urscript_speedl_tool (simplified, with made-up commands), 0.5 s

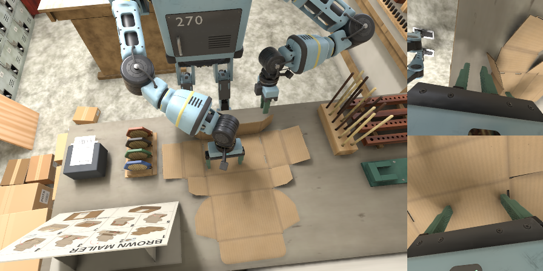R 49 824 314, 2 99 -14, -99 0 -13, 106. L 216 787 533, 4 96 -28, 12 -28 -95, 24. Base. Camera 840, -3 89 46, 100 4 0

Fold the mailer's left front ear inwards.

right: speedl(in_tool([0.000, 0.000, 0.000, 0.00, 0.00, 0.00]), a=5)
right: rq_move(8)
left: speedl(in_tool([0.050, 0.052, 0.068, -0.12, 0.01, -0.01]), a=5)
left: rq_move(199)
set_base([0.000, 0.000, 0.000])
